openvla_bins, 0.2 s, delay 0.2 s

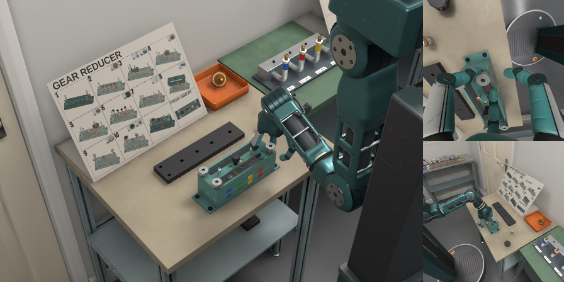R 164 27 1588, 1 70 71, -10 71 -70, 49, tips 0 -36 154, 27 15 152, -27 16 153. Base. Camera 1243, -1 -71 -71

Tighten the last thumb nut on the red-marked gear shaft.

119 134 122 128 128 128 77 128 129 128 128 128 128 128 128 128 128 128 128
